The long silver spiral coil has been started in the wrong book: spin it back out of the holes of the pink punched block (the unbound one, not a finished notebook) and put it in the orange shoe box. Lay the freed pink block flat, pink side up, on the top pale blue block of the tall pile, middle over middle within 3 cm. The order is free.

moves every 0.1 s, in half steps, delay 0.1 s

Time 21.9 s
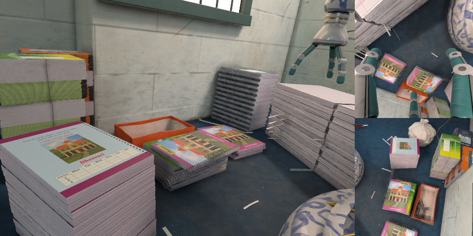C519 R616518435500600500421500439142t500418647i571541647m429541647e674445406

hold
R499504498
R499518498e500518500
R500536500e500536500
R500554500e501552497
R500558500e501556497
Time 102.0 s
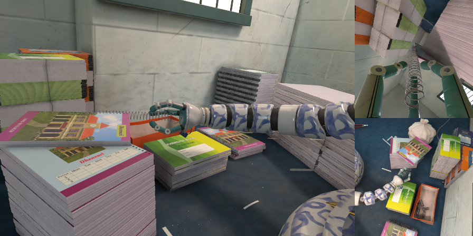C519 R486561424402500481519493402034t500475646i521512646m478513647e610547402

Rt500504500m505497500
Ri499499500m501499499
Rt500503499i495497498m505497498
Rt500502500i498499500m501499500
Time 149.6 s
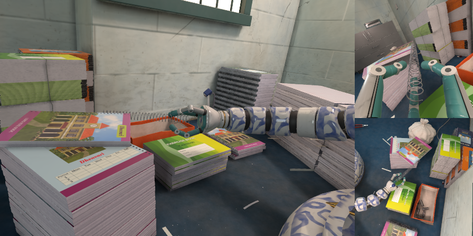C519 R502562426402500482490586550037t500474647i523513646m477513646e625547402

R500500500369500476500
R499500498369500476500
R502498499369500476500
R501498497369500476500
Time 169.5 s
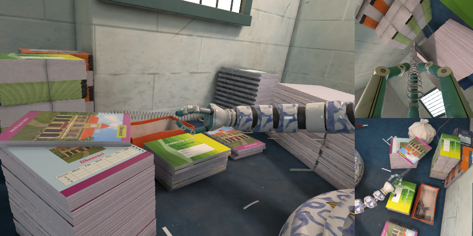C519 R508561426401500483516534408020t500482646i516510645m485508645e633542406

R500498500634500524500t500510496i489493495m511494495
R503498501632500523500i489493494m511494494
R503498501632500523500
R502498499632500523500t500509496i490493495m510495495
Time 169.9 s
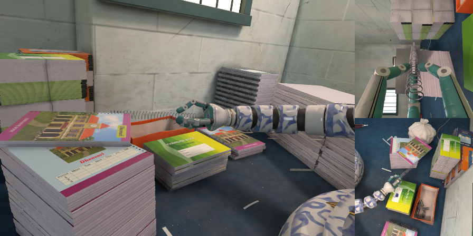C519 R508560427401500483507591460019t500483646i515509645m485508645e632545404

R502498499631500524500t500508496i492494496m509495496e491514484
R502500499628500523500m508496496
R503500501627500522500
R503500501627500522500
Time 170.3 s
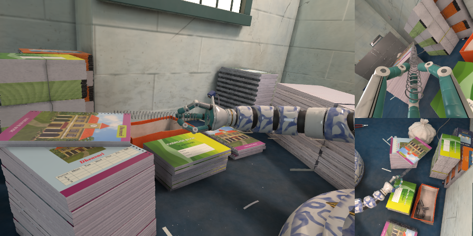C519 R508560426401500483494594534019t500482646i515509645m485508645e630548400

R503498501627498522500
R503500501627498522500
R502498499627498522500e489506488
R501498502627500522500
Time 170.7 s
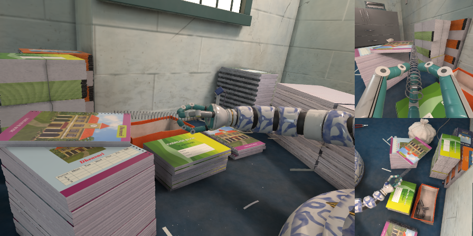C519 R508561426402500483485545588019t500482646i515509645m485508645e628550397

R501498502627500522500
R501498502627500522500e490506490
R500498500627498522500
R500498500627498522500
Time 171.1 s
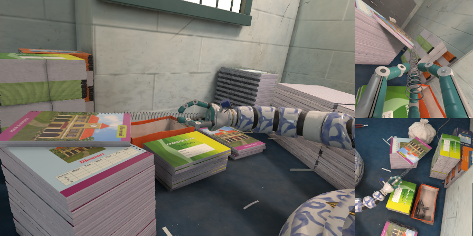C519 R509560427401500483484463591019t500482646i515509645m485508645e626551394

R502498499624500521500
R503498501621500520500e494504492
R502498499616500519500
R501498502615500518500e500500500
